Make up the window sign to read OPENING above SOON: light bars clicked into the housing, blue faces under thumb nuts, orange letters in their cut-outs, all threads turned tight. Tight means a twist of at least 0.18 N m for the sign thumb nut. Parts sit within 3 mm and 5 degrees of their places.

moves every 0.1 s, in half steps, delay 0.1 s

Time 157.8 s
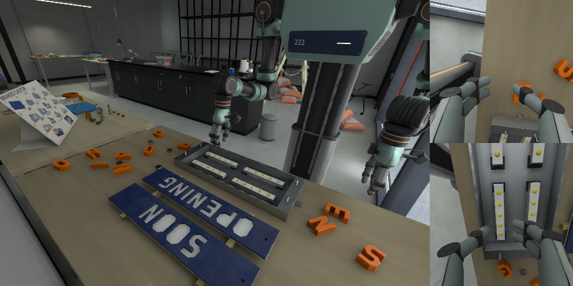C527 R509591432499600500441499419036t500473645i512526646m488526647e558548489 L621592365499600500450500414037t500527645i512474647m488474647e681533414

B526450521
B527448522
B528448522
B525453520
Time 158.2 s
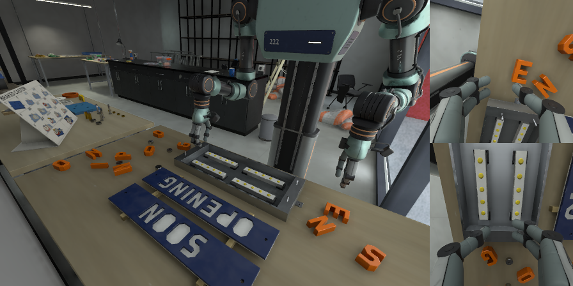C527 R484591433500600500447500415036t500473645i512526646m488526647e532548493 L600591374500600500455500411037t500527645i512474647m488474647e659533425

B520462516
B515472512
B508486507
hold
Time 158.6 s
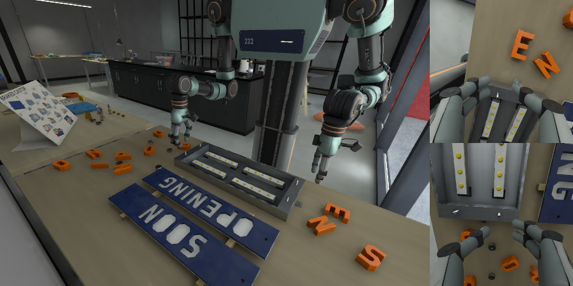C527 R469592432500600500450500413036t500473645i512526646m488526647e518548493 L587591377501600500459500409037t500527645i512474647m488474647e647533430

hold
hold
hold
hold
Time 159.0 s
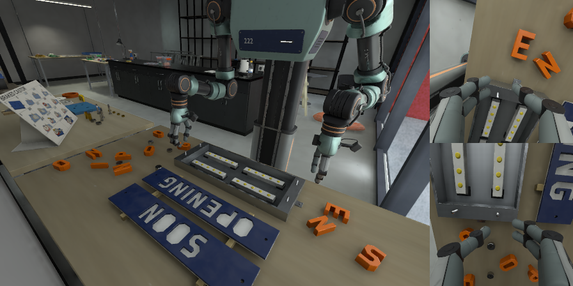C527 R471591431499600500451500413036t500473645i512526646m488526647e517548493 L589592377500600500459500409037t500527645i512474647m488474647e647533431

hold
R497500501
hold
hold
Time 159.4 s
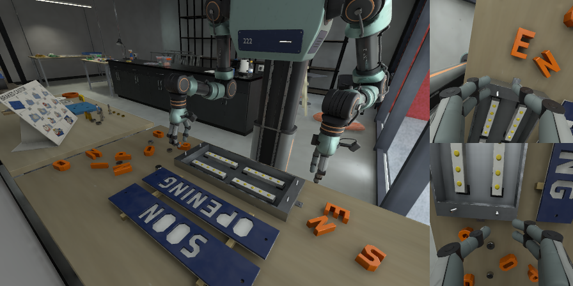C527 R469591431500600500451500413036t500473645i512526646m488526647e517548493 L587591378500600500459500409037t500527645i512474647m488474647e646533431

hold
R479498481500506500500t500501500i500499500m500498500 L491498489500480500500t500509500i500492500m500492500
R453500459500514500500t500505499i500496499m500496499 L480498477500458500500t500511500i500489500m500489500
R428502435500524500500t500501500i500499500m500499500 L466498461500436500500
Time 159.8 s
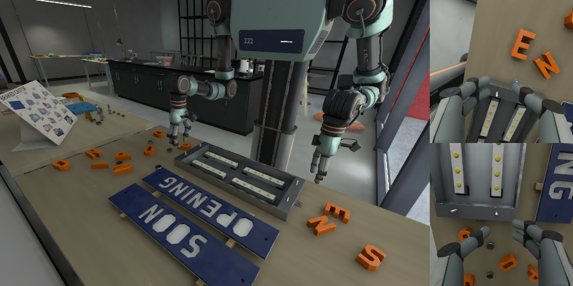C527 R467591428500600500448499415035t500473645i512526646m488525646e511549489 L587591376500600500469500405044t500531645i512470647m488470647e644536429

R411506417500530500500m500501500 L455500448500418500500t500505500
R411518414500530500500t500498501 L453500444500410500500
R420532425500528500500 L456498444500408500500
R447536450499522502500 L456498447500406500500
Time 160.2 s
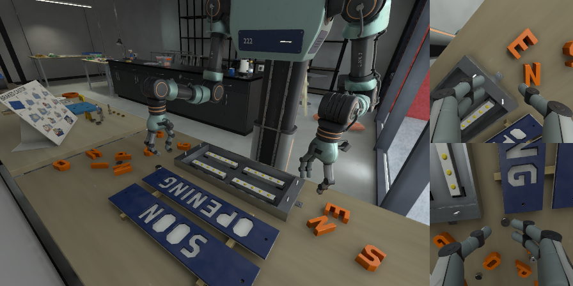C527 R448594411500600501431501428034t500474645i512525646m488525646e494547472 L577592365500600500529500404058t500538645i512463647m488463647e630544420

R473532475497514501500 L458498448500408500500
R493520493 L458498451498408499500
R499506502499502502500 L456496447498406499500
L455498446499406502500
